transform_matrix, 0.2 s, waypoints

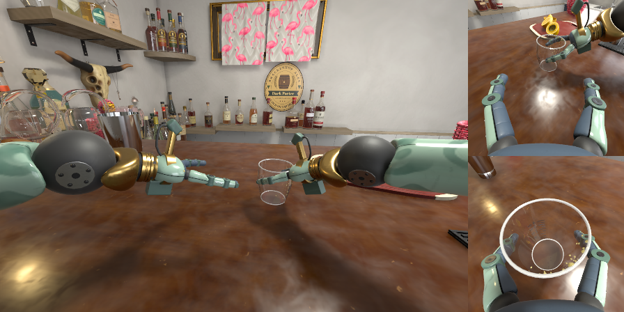R 478 -23 63, 62 62 -48, 70 -71 0, 63, tips 0 -37 97, 0 36 97. L 391 80 107, 65 -69 -33, -73 -68 0, 83, tips 0 50 96, 0 -49 97. Camera 123 13 236, 93 12 -35, 13 -99 0
right matrix: 0.342 0.704 0.623 0.478 0.336 -0.710 0.618 -0.023 0.878 -0.002 -0.479 0.063; gripper: 0.063; thumb: 0.000 -0.037 0.097; index: 0.000 0.036 0.097
left matrix: 0.224 -0.729 0.647 0.391 -0.237 -0.684 -0.690 0.080 0.945 0.001 -0.326 0.107; gripper: 0.083; thumb: 0.000 0.050 0.096; index: 0.000 -0.049 0.097

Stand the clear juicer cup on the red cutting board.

right matrix: 0.409 0.530 0.743 0.477 0.253 -0.848 0.466 -0.106 0.877 -0.003 -0.481 0.090; gripper: 0.048; thumb: 0.000 -0.016 0.096; index: 0.000 0.004 0.092
left matrix: 0.224 -0.729 0.647 0.391 -0.238 -0.684 -0.689 0.080 0.945 0.000 -0.327 0.107; index: 0.000 -0.049 0.096
